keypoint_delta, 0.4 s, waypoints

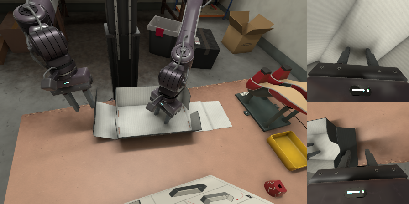R -178 448 331, 25 95 -17, -96 22 -16, 41. L 93 545 373, 0 100 0, -70 0 72, 45. Base. Camera 559, 8 77 63, 99 -11 0

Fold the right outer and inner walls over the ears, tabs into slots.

R557495508549474509514506503 L501510501500500500500500500 B500500500
